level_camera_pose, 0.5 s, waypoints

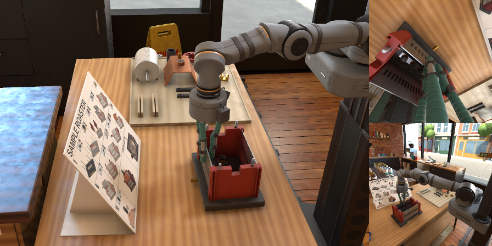R 75 770 1027, 1 100 -1, -99 1 -14, 20. Base. Camera 877, 1 54 84, 100 -2 0
R519693507501600499401501486020 B500500500

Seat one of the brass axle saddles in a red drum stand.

R519691507
